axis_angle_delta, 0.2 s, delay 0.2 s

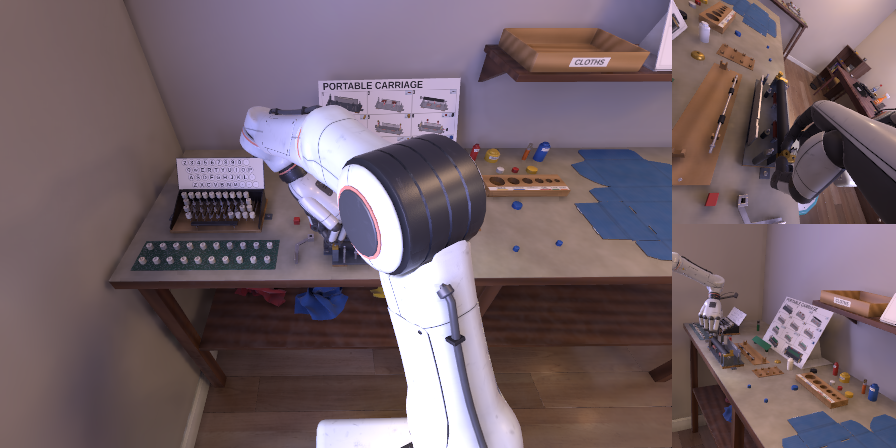R 541 144 64, 0 0 -100, -40 -92 0, 4, tips 25 48 155, 27 81 157, 9 64 89, -14 61 80, -31 59 72. Base. Camera 24 156 628, 71 -2 -71, -2 -100 0

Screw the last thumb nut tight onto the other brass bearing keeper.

position: 0.0 -0.2 0.0; rotation: 0.00 0.00 1.00 35.4; gripper: 0.9; thumb: -0.1 -0.4 -0.1; index: 0.0 0.3 -0.1; middle: 0.0 0.0 0.1; ring: 0.0 0.0 0.0; little: 0.1 0.0 0.1
base: 0.0 0.0 0.0
